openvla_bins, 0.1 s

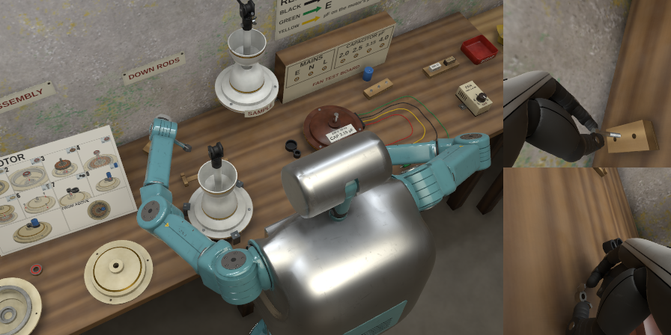R 264 9 1888, 10 32 94, -91 -35 21, 13, tips 17 27 107, 17 67 108, 6 43 74. L -297 -91 1826, -35 49 80, -4 85 -53, 0, tips 15 -35 124, 16 -55 125, 7 -45 63. Base. Camera 2452, 1 -53 -84

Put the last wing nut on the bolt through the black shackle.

128 129 130 128 128 129 34 128 128 128 128 128 128 128 128 128 128 128 128 128 128 128 0 128 128 128 128 128 128 128 128 128 128 128 128
